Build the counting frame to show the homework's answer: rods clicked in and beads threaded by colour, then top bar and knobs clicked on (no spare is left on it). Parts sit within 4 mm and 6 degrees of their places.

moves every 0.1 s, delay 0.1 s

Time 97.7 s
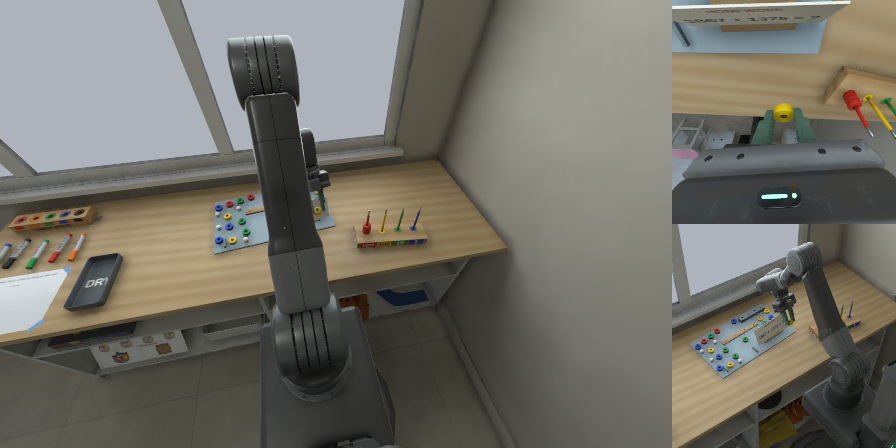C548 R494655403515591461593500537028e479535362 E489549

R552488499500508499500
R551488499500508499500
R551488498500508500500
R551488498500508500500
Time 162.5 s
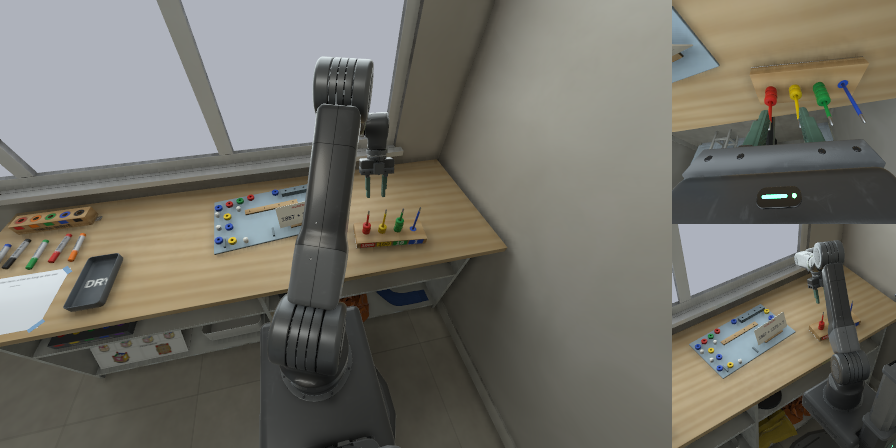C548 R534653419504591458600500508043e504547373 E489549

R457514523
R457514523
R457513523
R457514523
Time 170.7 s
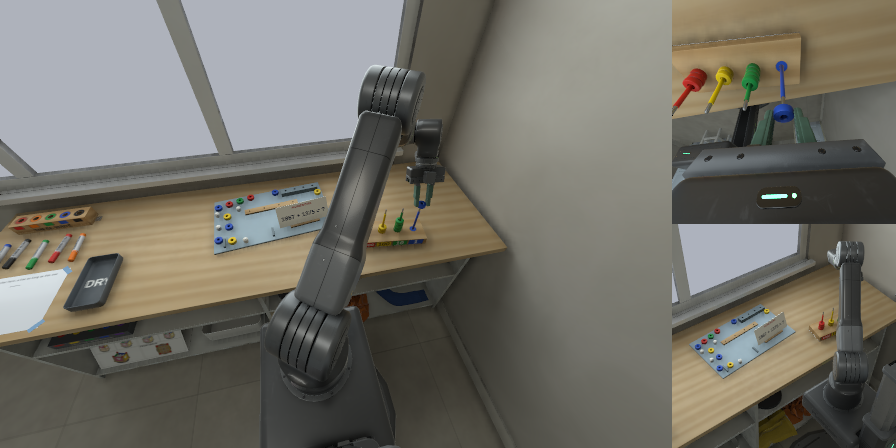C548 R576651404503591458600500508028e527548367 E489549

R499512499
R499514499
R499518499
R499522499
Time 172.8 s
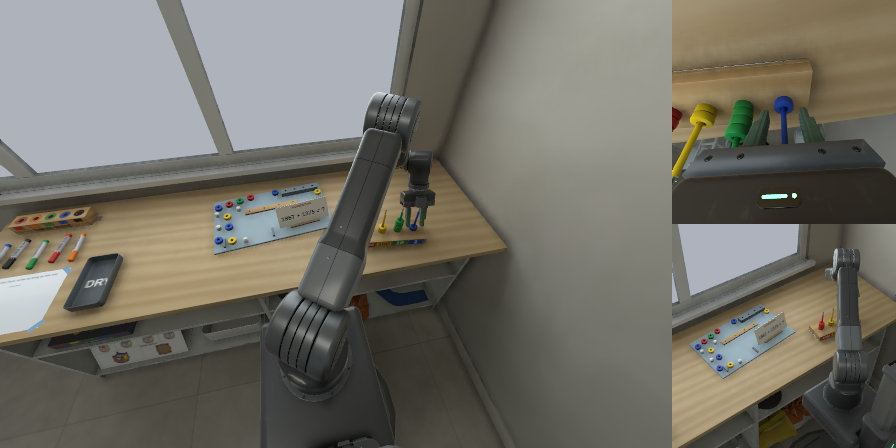C548 R576673404503591458600500508042e531560374 E489549

R499449499
R497448500
R487453504500503500500
R474463509500507500500
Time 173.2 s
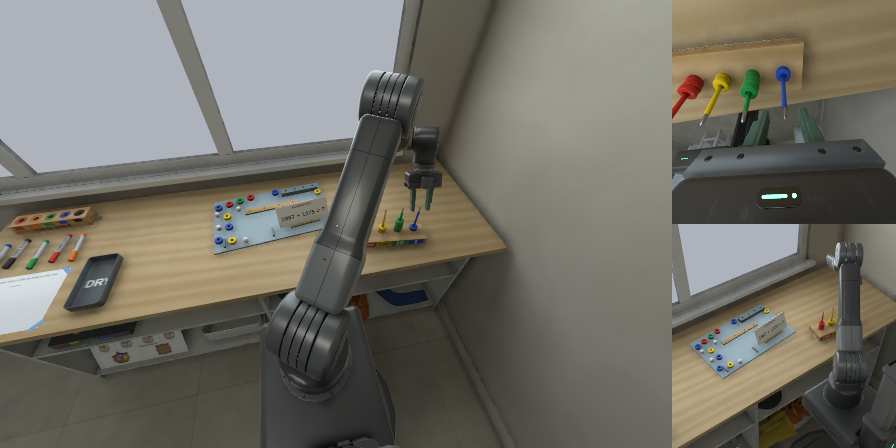C548 R574652405503591458600500506042e526548367 E489549

R461482514500511500500
R452500517500513500500
R449509518500514500500
R448510518500515500500
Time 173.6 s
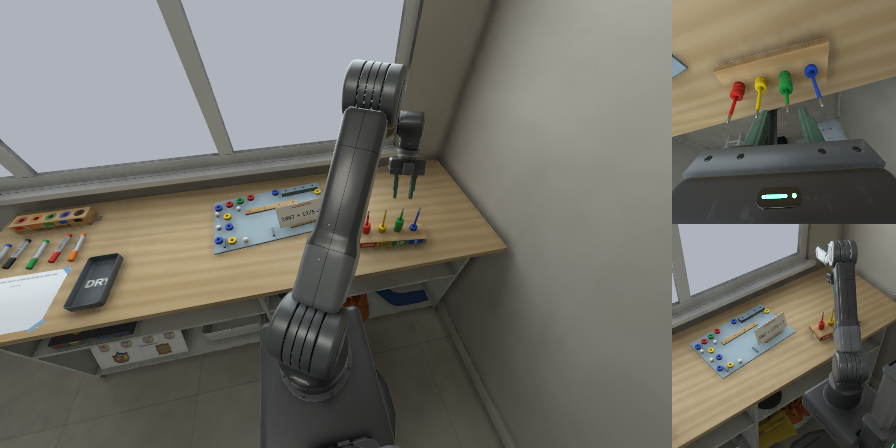C548 R554649413495591458599499488042e517546369 E489549

R449510518500514500500
R449510519500514501500
R449510519500514501500
R449509519500514500500
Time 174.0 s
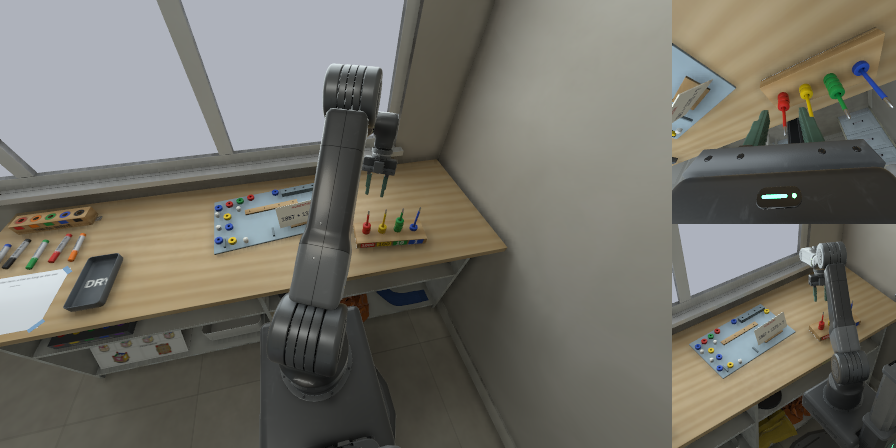C548 R532654422486591460594500467042e509549374 E489549

R449509519501514500500
R449510519501514501500
R450510519501514501500
R450510519500514500500
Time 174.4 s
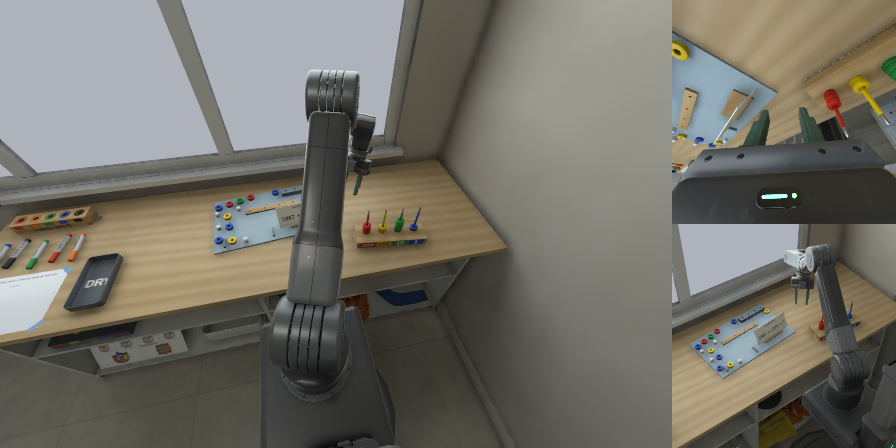C548 R510658431478591464585500447042e499553378 E489549

R449510519500514500500
R449509519501514500500
R450509519501514500500
R450510519501514501500
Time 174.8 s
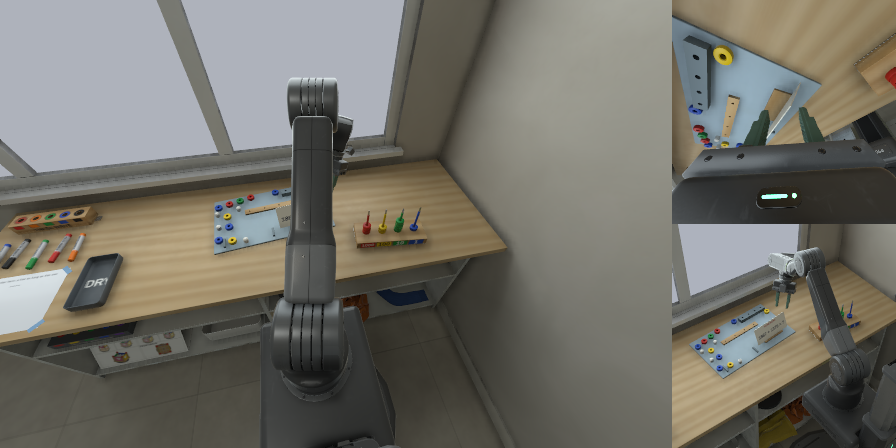C548 R487663440472591470572499430042e490558381 E489549

R450510520500514501500
R450509520500514500500
R450509520501514500500
R451510519501514501500
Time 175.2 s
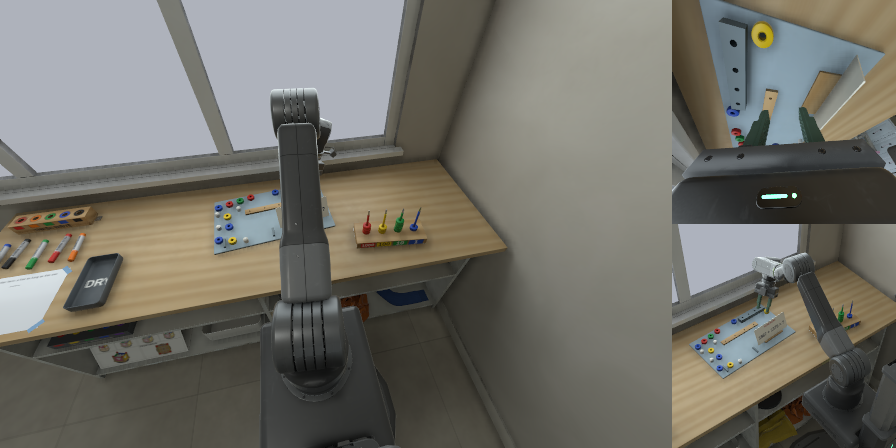C548 R465668449466591476555499417042e480564384 E489549

R451510519501514501500
R451510519501514500500
R454511518500513500500
R460514516500512500500
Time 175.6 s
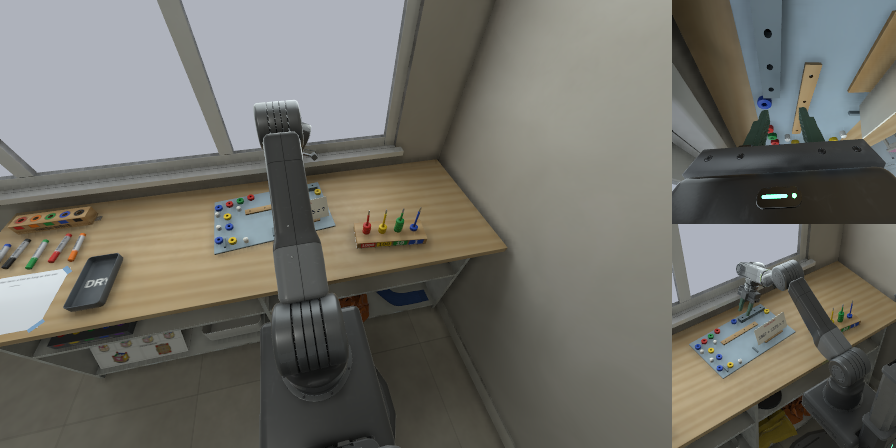C548 R444673458461591484536499407042e470572386 E489549

R474517511501508501500
R488517505501504501500
R497512501
R499507500
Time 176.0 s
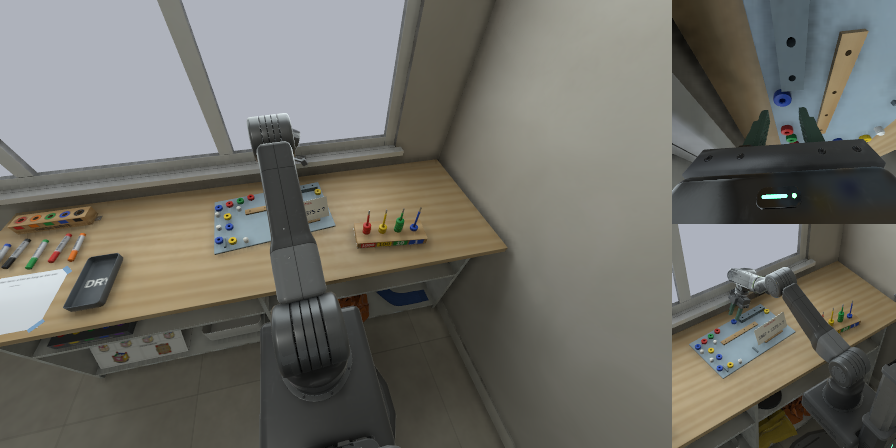C548 R436680461460591487529500404042e466579388 E489549

hold
hold
hold
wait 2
R502499499
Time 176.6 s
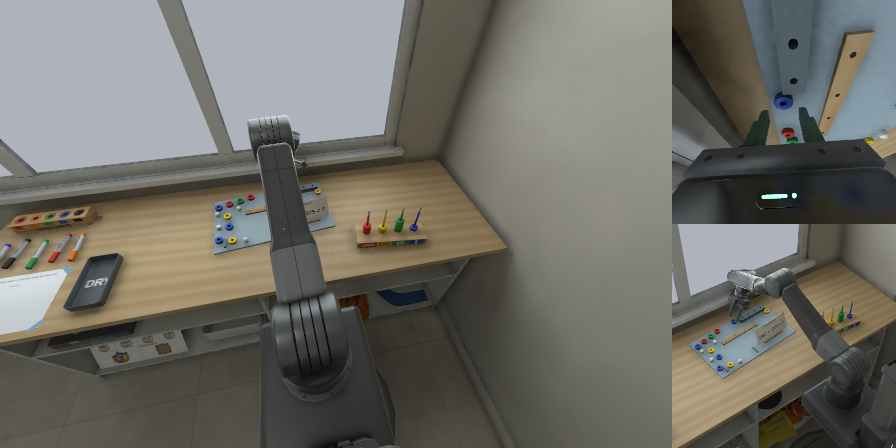C548 R436681461460591488529500404042e466579388 E489549

hold
hold
hold
R499505499
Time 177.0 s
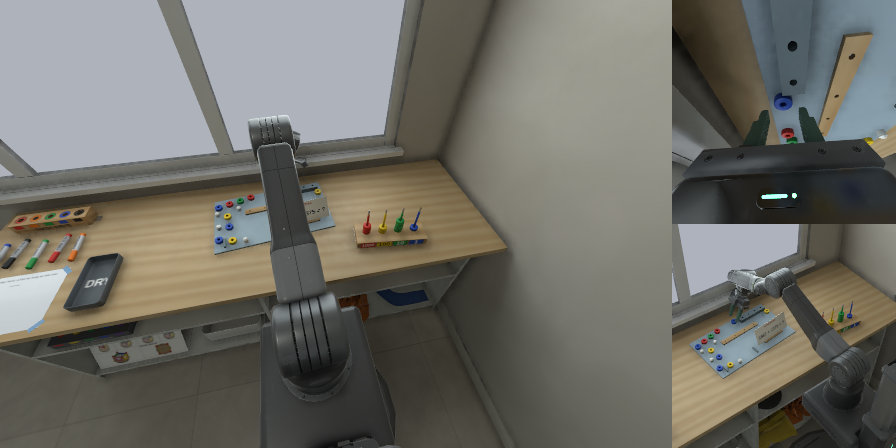C548 R436681461460591488529500404042e466579388 E489549

R499510498
R499512498
R500511499
R500508500
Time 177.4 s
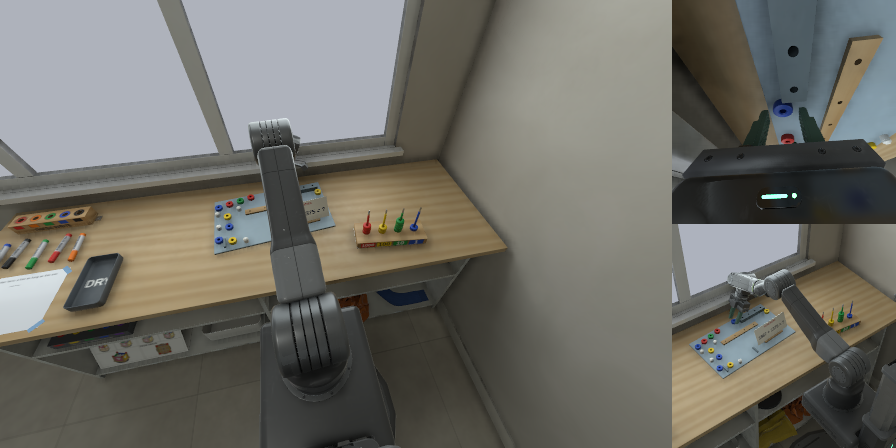C548 R436686461460591488529500404042e465582389 E489549

R500504500
hold
hold
R501499499500500500460
R501499499500500500460
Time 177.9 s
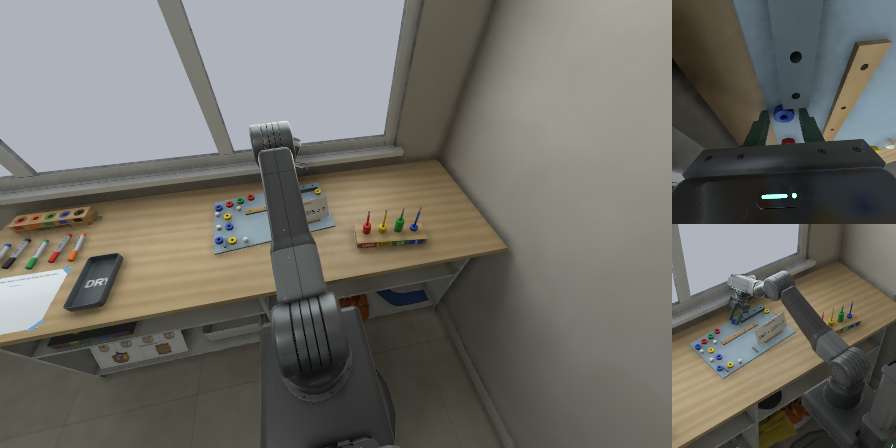C548 R436687461460591488529500404042e465583389 E489549

R500499499500500500460
R500499499500500500466
hold
hold
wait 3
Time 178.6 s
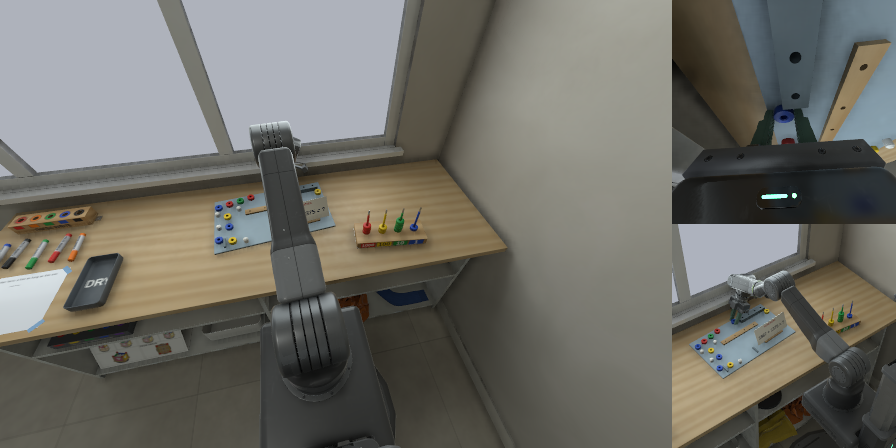C548 R436687461460591487529500404029e465583389 E489549

hold
R501492499
R502483498
R506471496501498500500
R513463494500496500500
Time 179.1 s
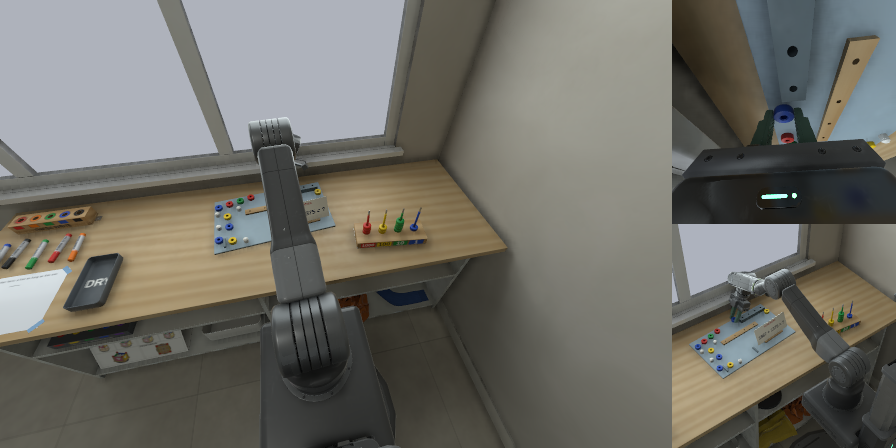C548 R437680460460591488530500405029e466578387 E489549

R525463489500493500500
R536470485500490500500
R543478482499488500500
R546486480499487500500
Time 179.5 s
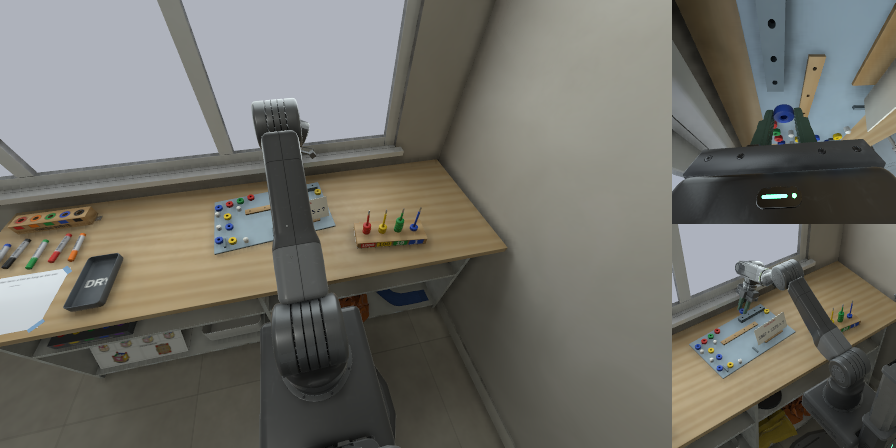C548 R451667455462591482543500410029e474566384 E489549

R548490479500486500500
R549490479500486499500
R549490479499487499500
R548491479499487499500
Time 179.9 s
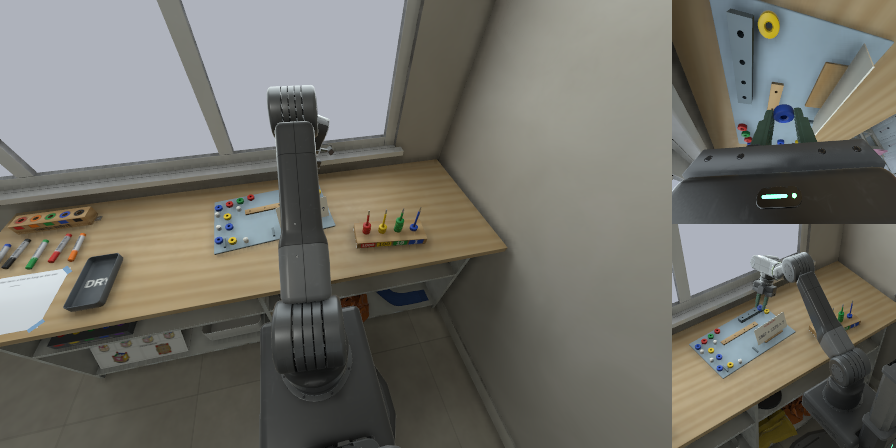C548 R473663446467591475561500420029e484559382 E489549

R548490480500486500500
R548490480500486500500
R549490479500487499500
R548491479500487499500
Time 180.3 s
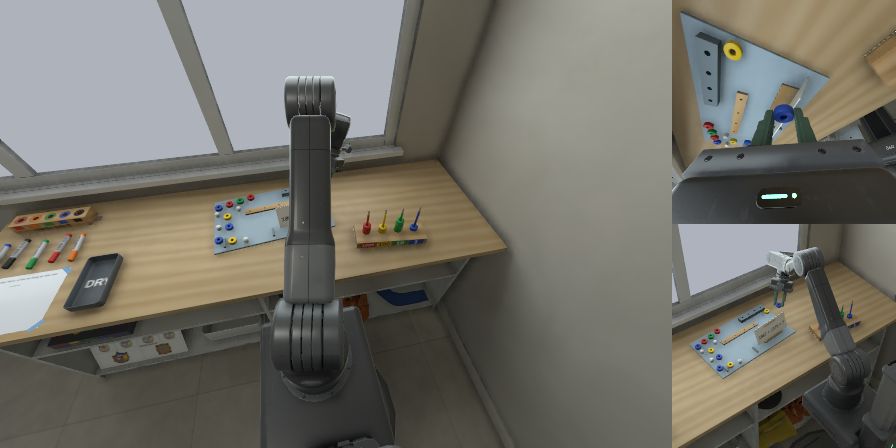C548 R494659437473591468576500435029e493554379 E489549

R548490480500486500500
R548490480500486500500
R548490480499486499500
R548490480499486499500
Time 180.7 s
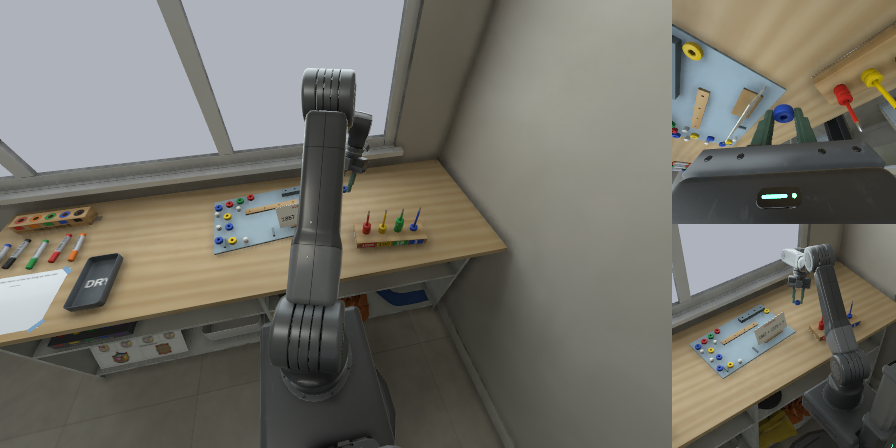C548 R516655428480591463588500452029e502551376 E489549

R548491480500487500500
R548491480500487500500
R548490480500486499500
R548489480500486499500
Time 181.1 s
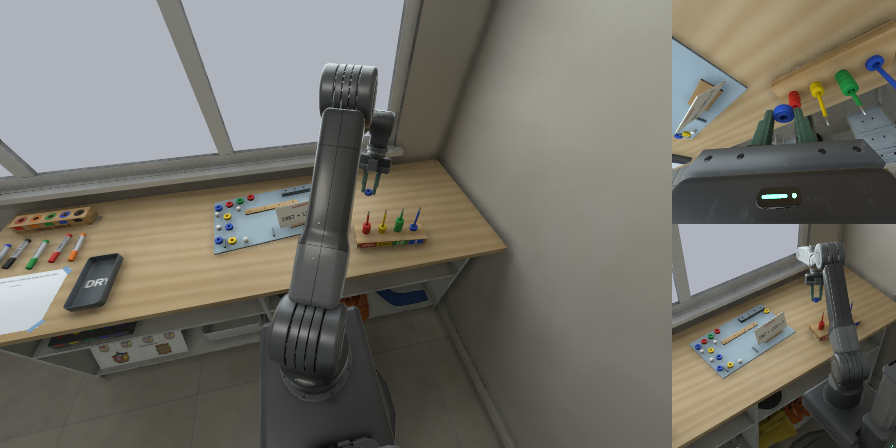C548 R538651420488591460596500472029e511548372 E489549

R548490480500487500500
R548491480500487500500
R548490481500486499500
R547490481500486499500
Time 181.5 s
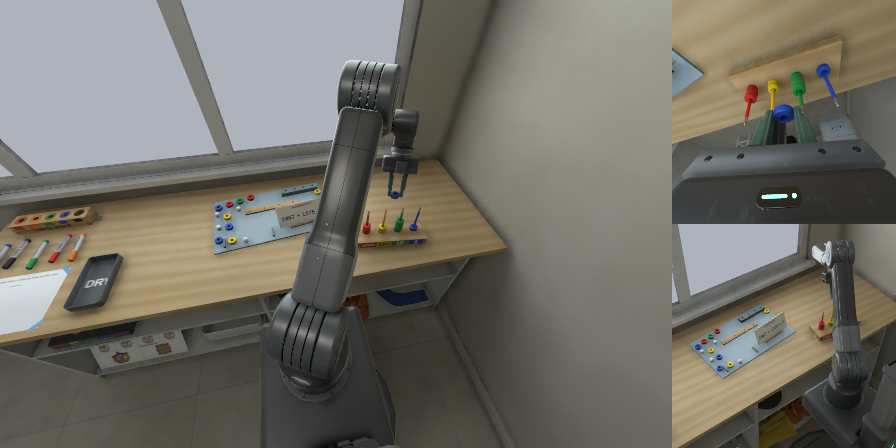C548 R559647411496591458600500492029e520546368 E489549

R544495482500488499500
R538501484500490499500
R524508490500493499500
R510513495500496500500
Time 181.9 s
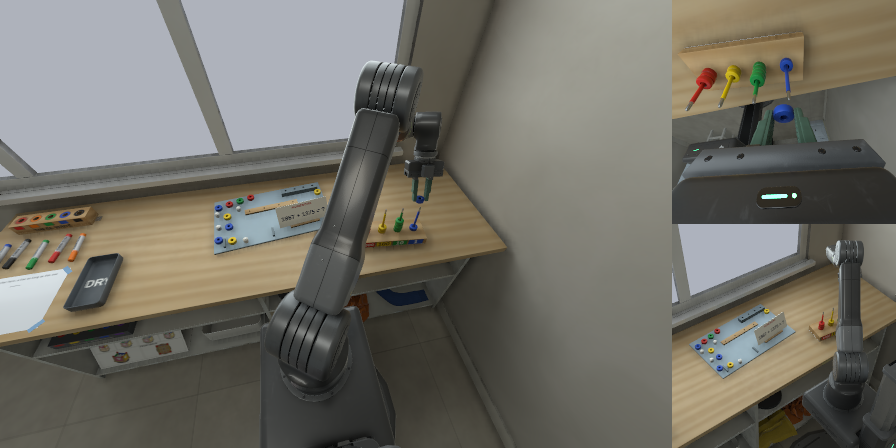C548 R576647405503591458600500507029e526547366 E489549

R502512498
R500507499
hold
hold
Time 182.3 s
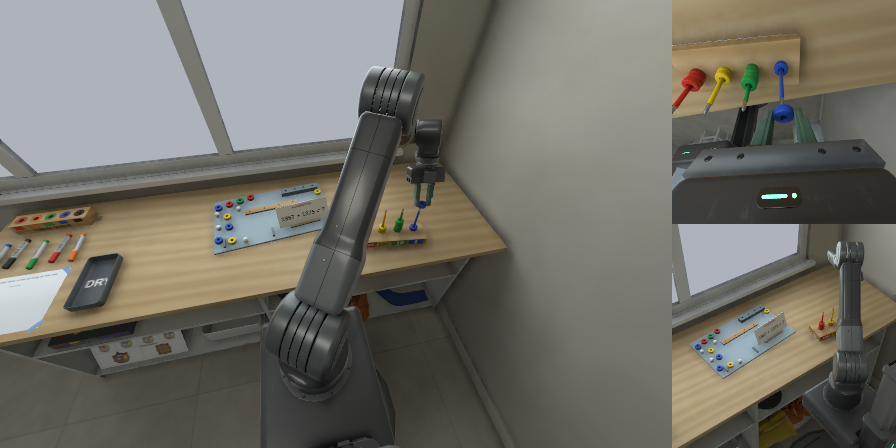C548 R577651405504591458600500509029e527548367 E489549

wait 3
R498499499
hold
R498499499
hold
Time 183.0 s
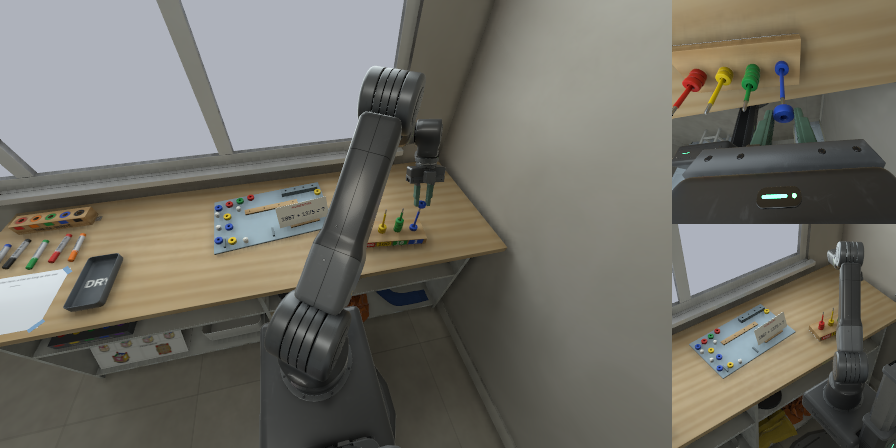C548 R576651405504591458600500509029e527548367 E489549

hold
R499503498
R499508498
R500511498
R500513499
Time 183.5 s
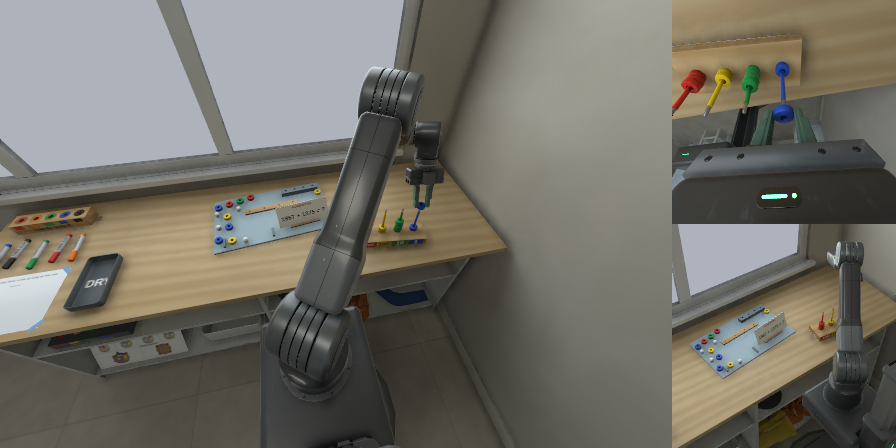C548 R576654404503591458600500509029e528550368 E489549

R499516499
R499518499
R499524499
R499530499
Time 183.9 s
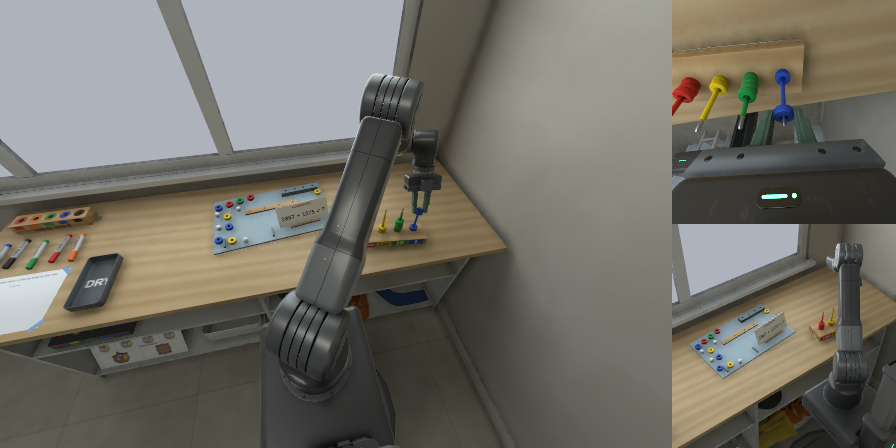C548 R576661405504591458600500509029e529554371 E489549

R500531499
R500528499
R499521499
R499512499501500499513
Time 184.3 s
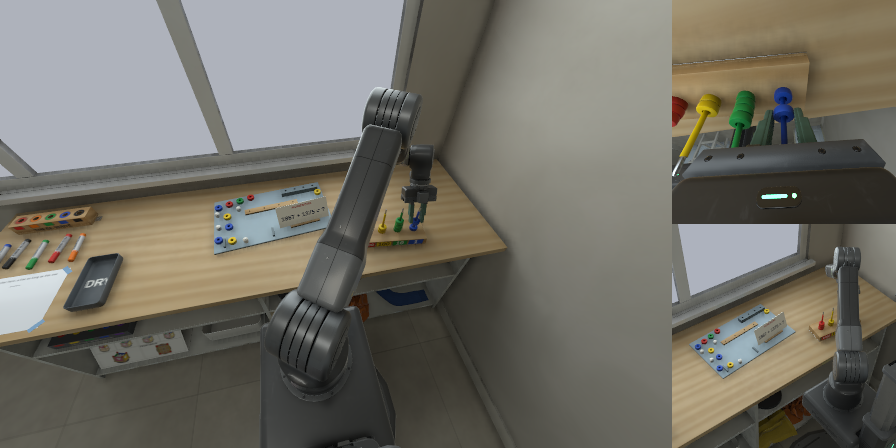C548 R576675404503591458600500509029e531561375 E489549

R499505499
R499501499500500500500
hold
hold
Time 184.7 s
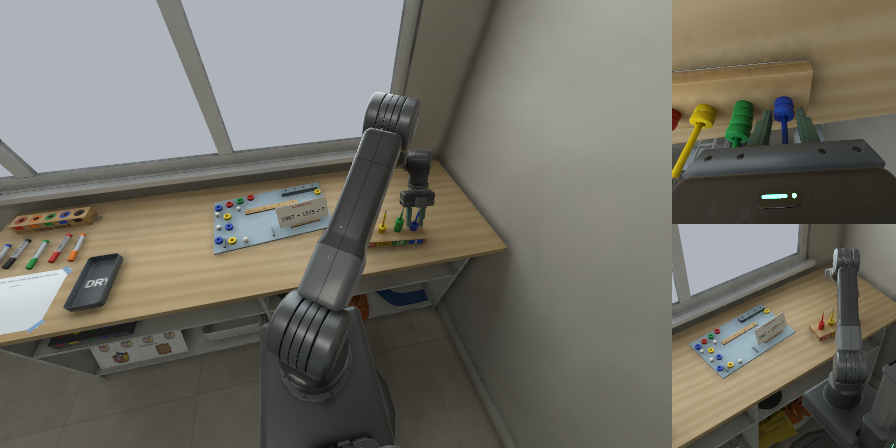C548 R576677404504591458600500509042e531562375 E489549

hold
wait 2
R500491499
R499481499
R499468499
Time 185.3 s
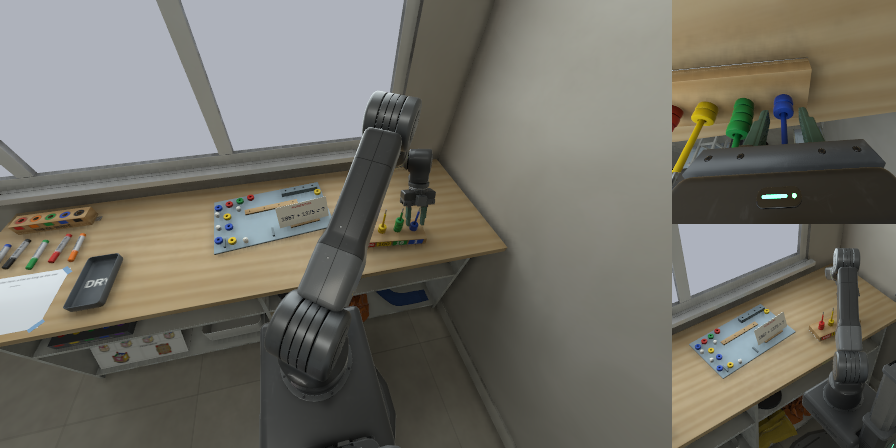C548 R576673404504591458600500509042e530560374 E489549

R499457499
R497449499500501500500
R492448500500502500500
R481452503501505500500
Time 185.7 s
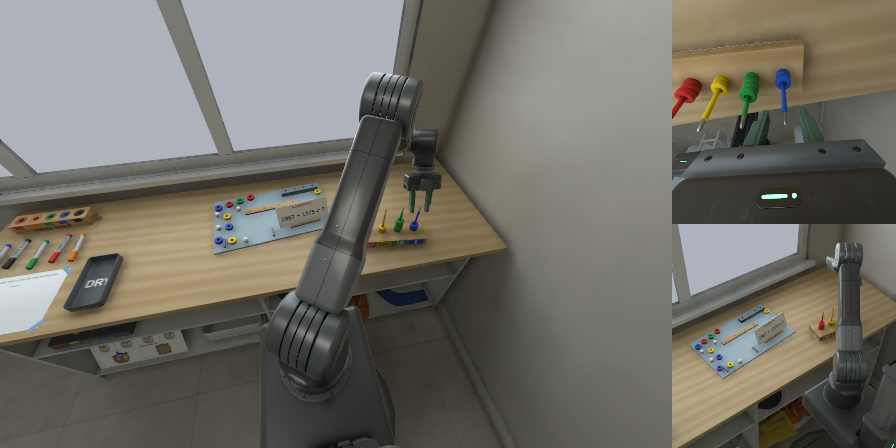C548 R575653405503591458600500507042e527548367 E489549

R470459506503508500500
R458473509504511500500
R450488511504513500500
R447501512504514500500
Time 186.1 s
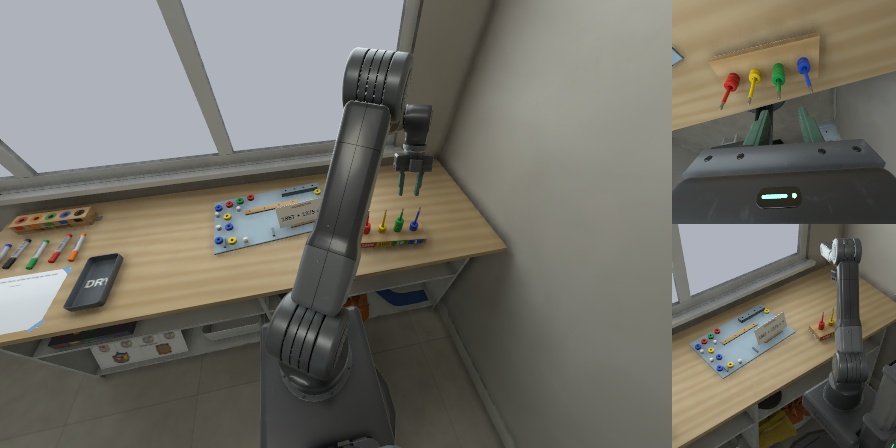C548 R557641409498593463600499491042e517539363 E489549

R446507512504515500500
R447509512505515500500
R447510512505514499500
R447511512505514499500
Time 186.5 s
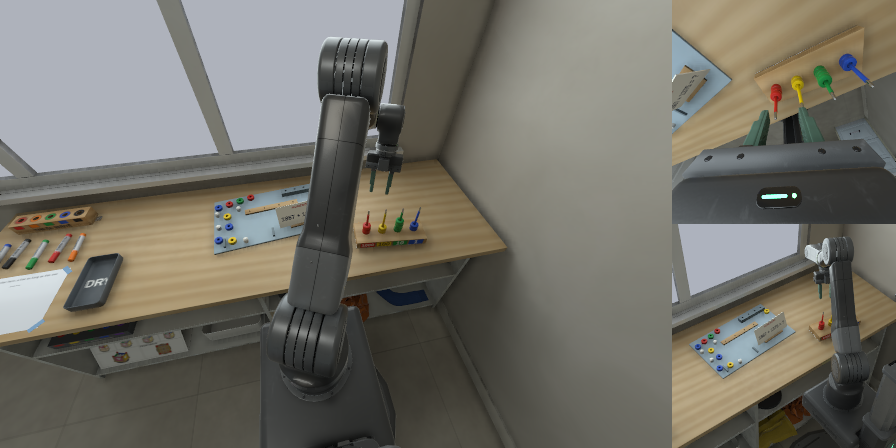C548 R534645415491595471595499470042e507536362 E489549

R447511512505514499500
R448510512504514499500
R448510512504515498500
R448510512505515498500
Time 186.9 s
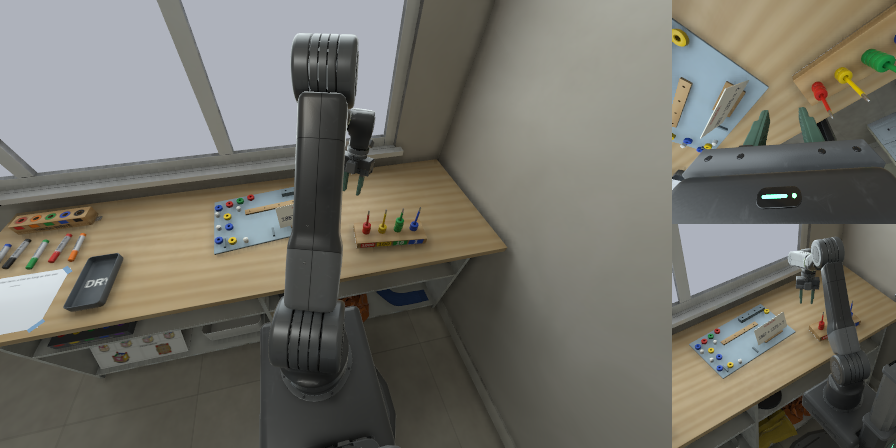C548 R511650421489597479586499449042e496535363 E489549

R448510512505514498500
R449510512504514497500
R449511512504514497500
R449510512504514498500
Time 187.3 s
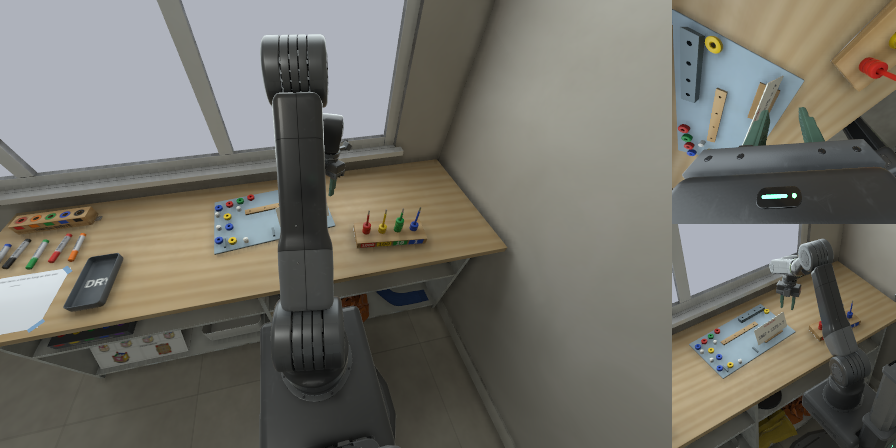C548 R488655427490599488573499432042e484536364 E489549

R449510512503515498500
R449510512503515497500
R449511512503514496500
R450510511503514496500
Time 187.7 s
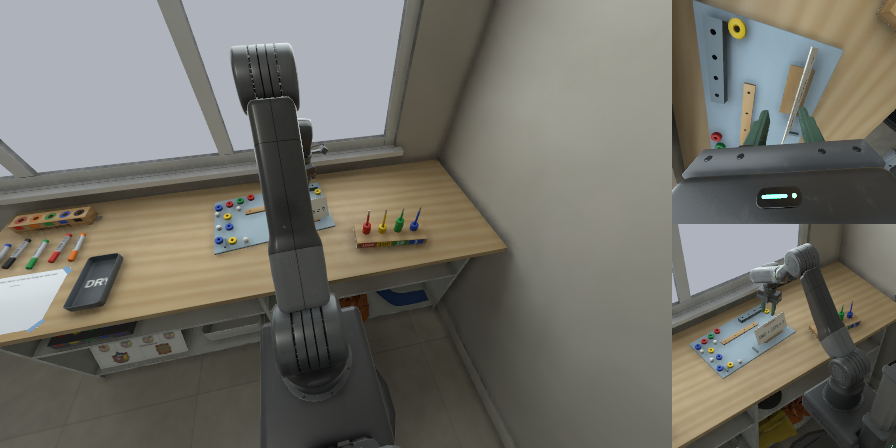C548 R465660433493600494556499417042e471541366 E489549

R450511511503514497500
R451513511503514497500
R454518511503513496500
R463527508502511497500
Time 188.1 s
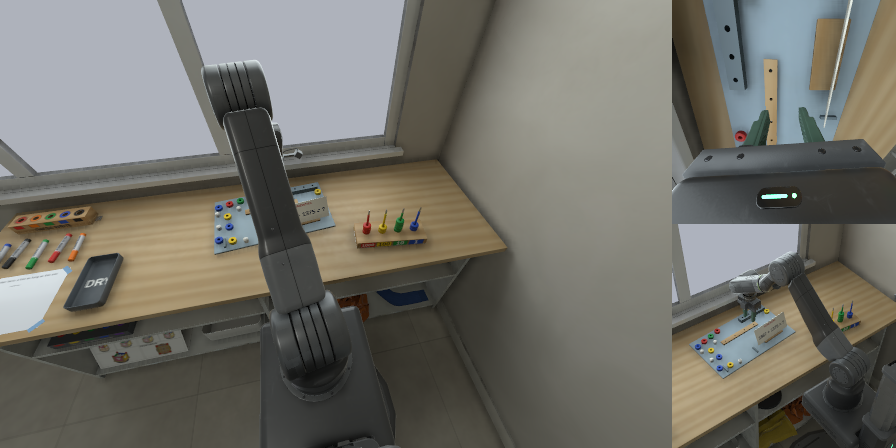C548 R444667438499600499537500407042e457549368 E489549

R474534505501508498500
R487531503501504499500
R494523501
R499514499
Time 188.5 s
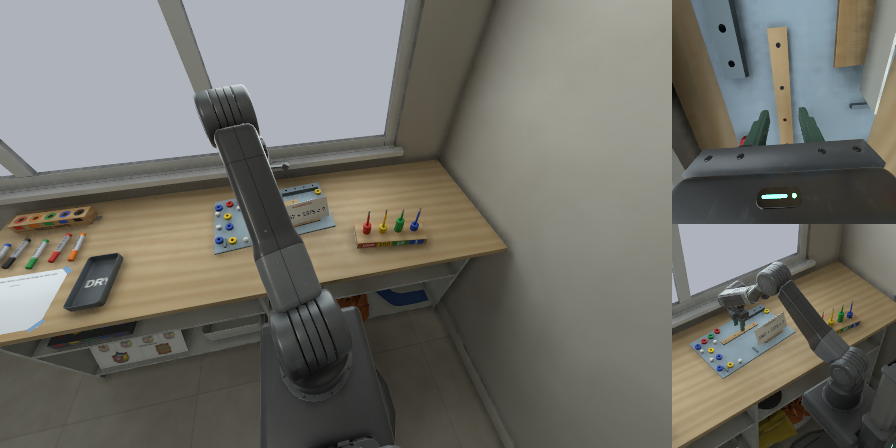C548 R436680440501600500530500405042e451559372 E489549

R501507499
hold
R501500500500501500500
hold
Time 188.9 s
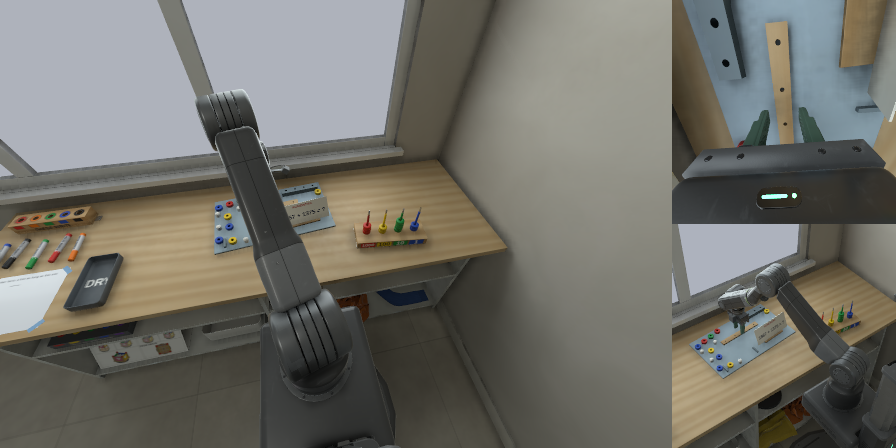C548 R436682440501600500530500405042e450560373 E489549

R501499499
R501499499
R501504499
R502509500
R502511500
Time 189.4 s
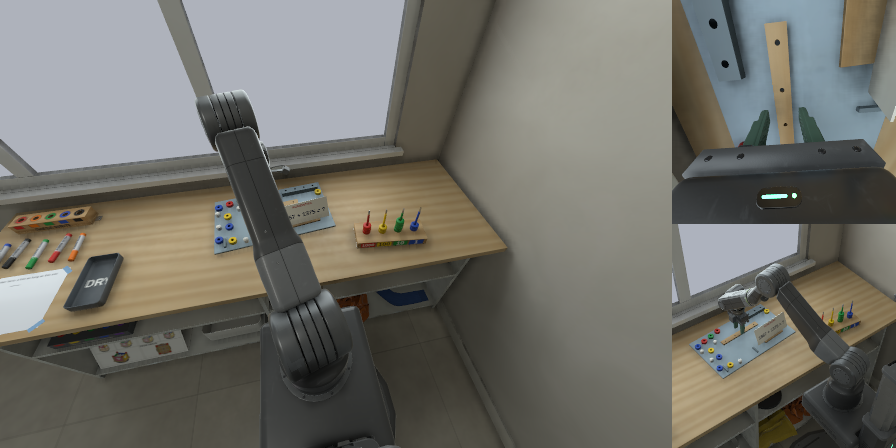C548 R436684440501600500530500404042e450561374 E489549

R501511499
R500508499
R500504499
hold
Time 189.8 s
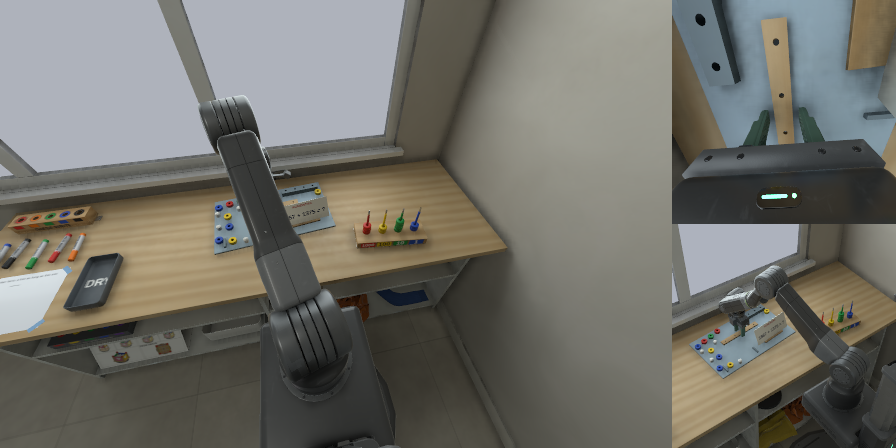C548 R436688440501600500530500404042e450564375 E489549

hold
R501499500500500500460
R501499500500500500460
R501499499500500500460
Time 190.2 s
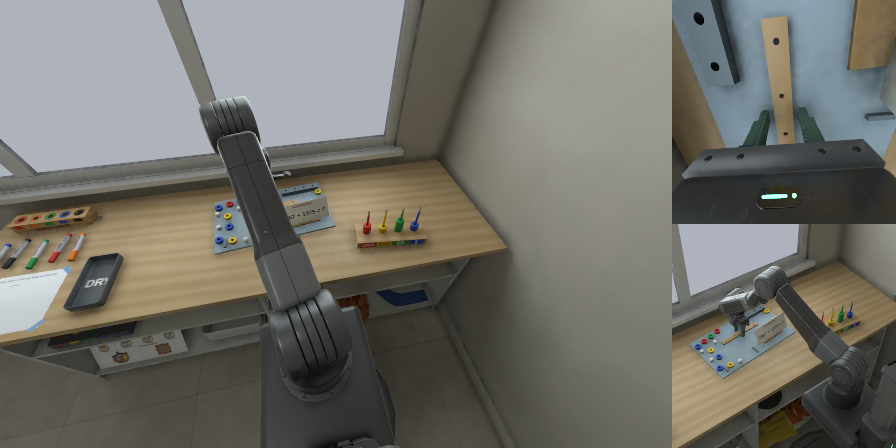C548 R436688440501600500530500404034e450564375 E489549

R500499499500500500466
hold
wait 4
R501499499
R503499499
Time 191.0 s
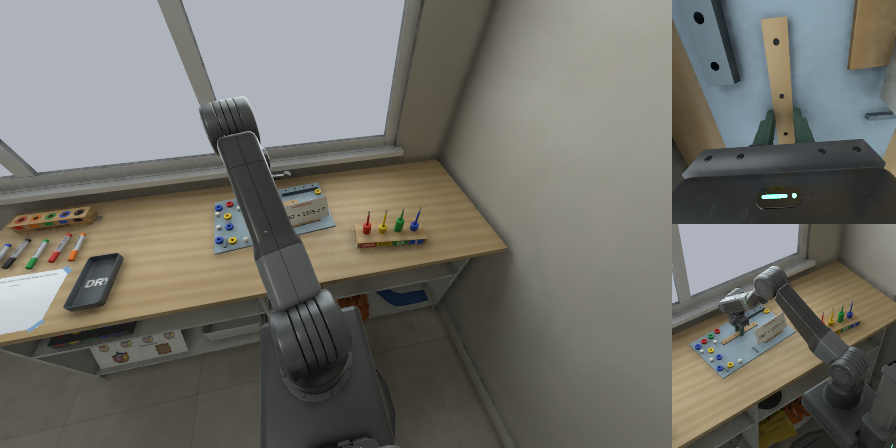C548 R436688440501600500530500404025e450564375 E489549

hold
hold
hold
R500492500
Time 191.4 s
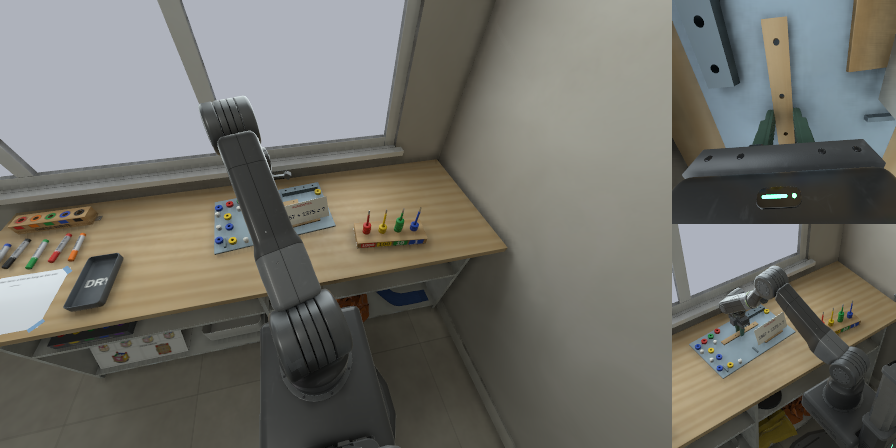C548 R437688440501600500530500404025e450564375 E489549

R501483499
R506470498
R512461496
R523460492500501500500
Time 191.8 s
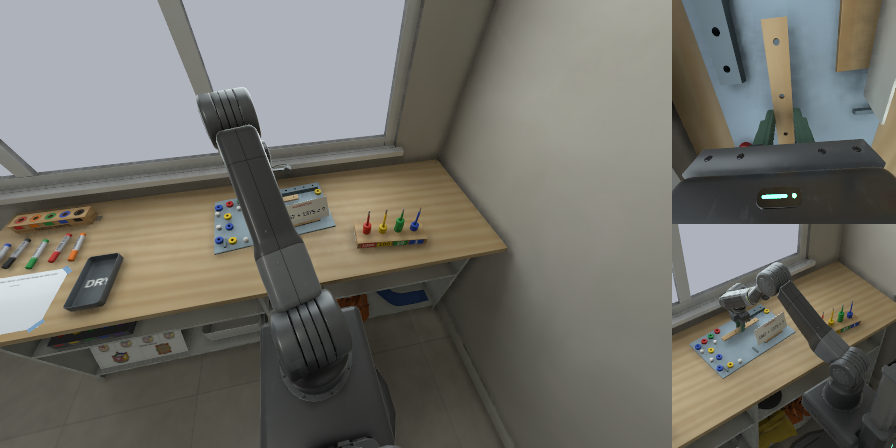C548 R439676439501600500530500404025e453556371 E489549

R533464489500502500500
R542473487500503500500
R547481486499503500500
R549484485499502500500
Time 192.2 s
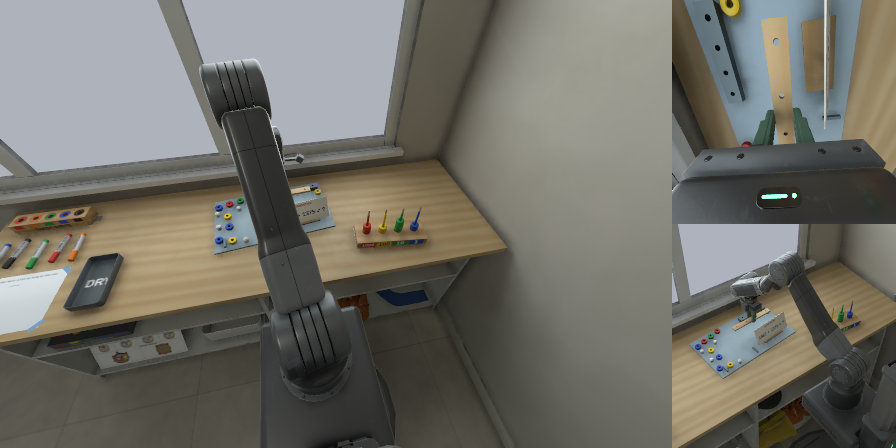C548 R456664434500600500526500403025e464543366 E489549

R549485485500502500500
R548485484500503500500
R548485484500503500500
R549485484500503499500
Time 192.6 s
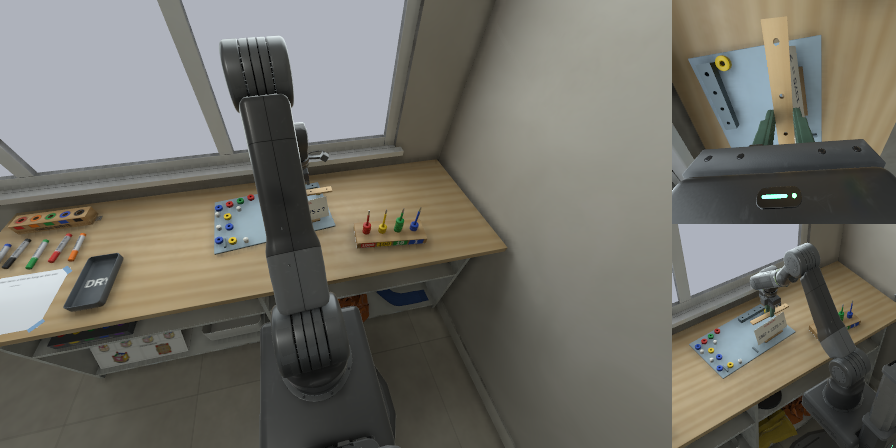C548 R478658427500600500522500402025e476534360 E489549

R549485484500502499500
R548485485500502500500
R548485485500503500500
R548486485500503499500
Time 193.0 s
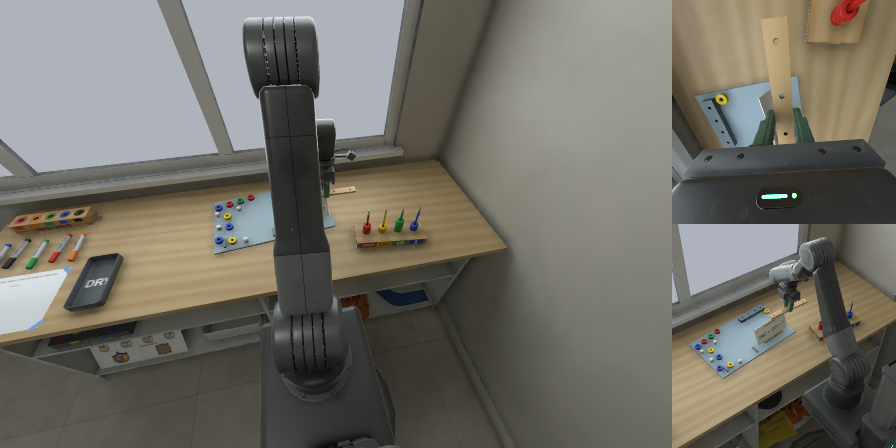C548 R499651421500600501518501402025e487528355 E489549

R548486484500502499500
R548485484499502500500
R548485485499503500500
R548485485500503499500
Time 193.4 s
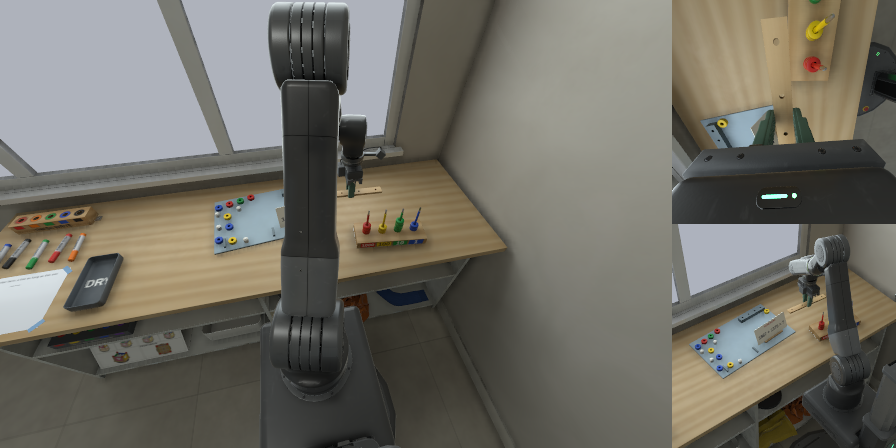C548 R521645414500600500514500401025e498524349 E489549

R547485484500502499500
R547485484500502499500
R547486485500503499500
R545490485500503500500
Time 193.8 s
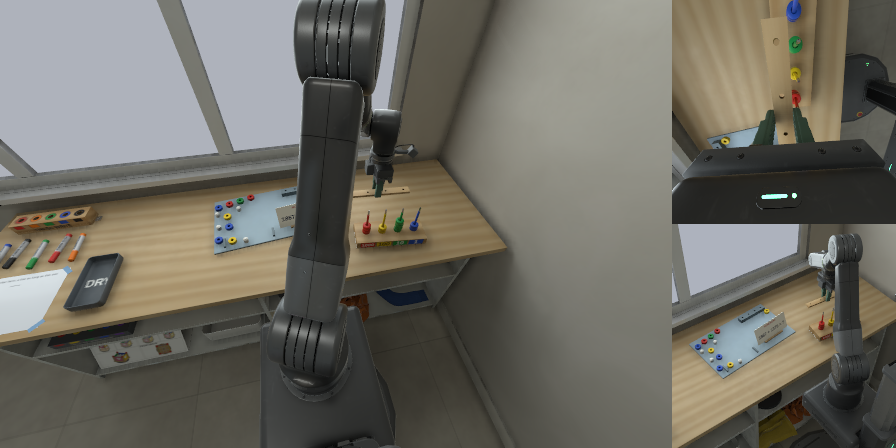C548 R542639408500600500511500401025e507522344 E489549

R539495487500502500500
R525505491
R511513495
R503512498
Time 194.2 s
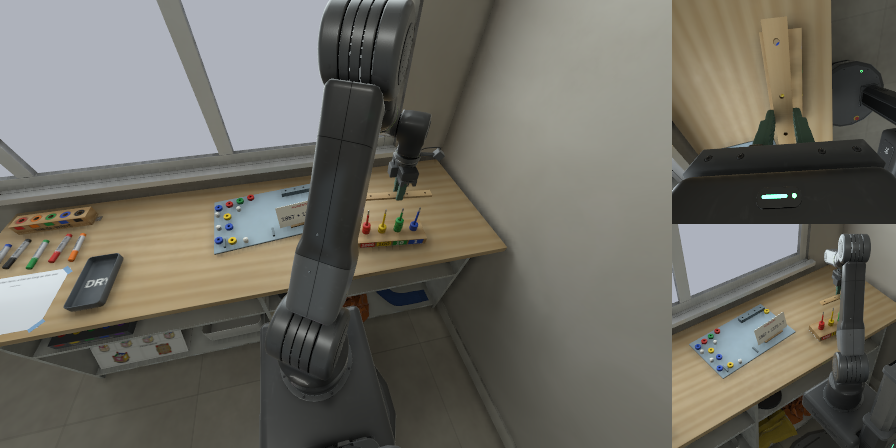C548 R554641404500600500509500400025e513524345 E489549

R500506499
R499502499
hold
hold
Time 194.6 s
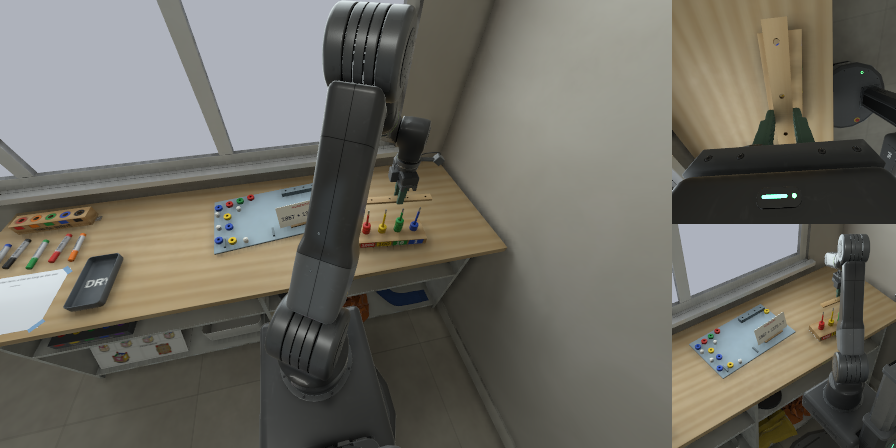C548 R554643404500600500509500400025e514524346 E489549

hold
hold
R498499499
hold
R498499498
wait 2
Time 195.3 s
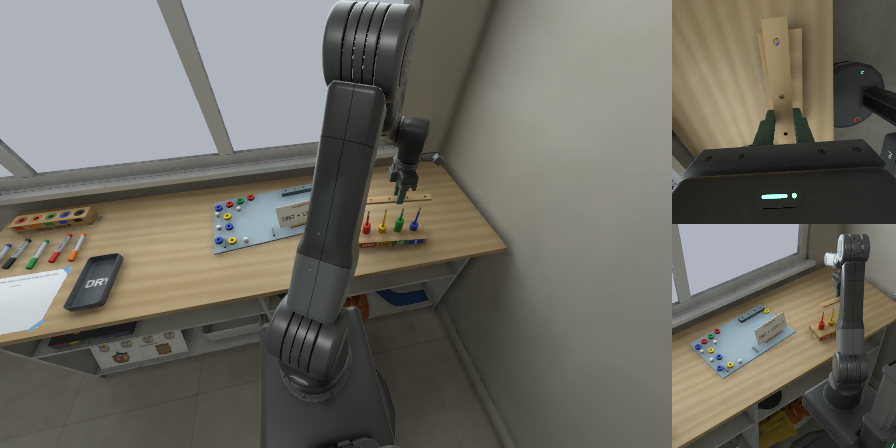C548 R554643404500600500509500400025e513524345 E489549

hold
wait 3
R498503499500501500500
R498507499
R498512499
